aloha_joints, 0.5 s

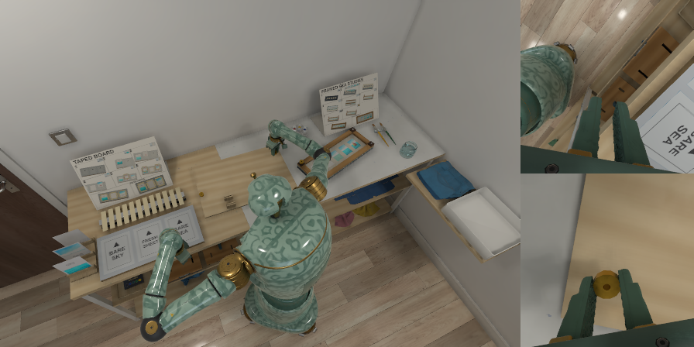R joints 49 62 -26 96 119 -135 69, 484 -452 61, 0 -1 -100, 0 100 -1, 24. L joints 78 81 -53 139 143 -127 13, 342 327 147, 0 0 -100, 100 2 0, 14. Torso joints 248. Base. Camera -202 398 1382, 40 -42 -82, -73 -68 -1
[1.360, 1.422, -0.925, 2.420, 2.489, -2.214, 0.229, 0.13, 0.859, 1.082, -0.445, 1.680, 2.082, -2.364, 1.202, 0.22, 0.248, 0.000, 0.000, 0.000]

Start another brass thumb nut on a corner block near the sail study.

[1.358, 1.423, -0.924, 2.419, 2.487, -2.213, 0.226, 0.13, 0.861, 1.082, -0.447, 1.680, 2.083, -2.365, 1.204, 0.00, 0.248, -0.040, -0.082, 0.002]
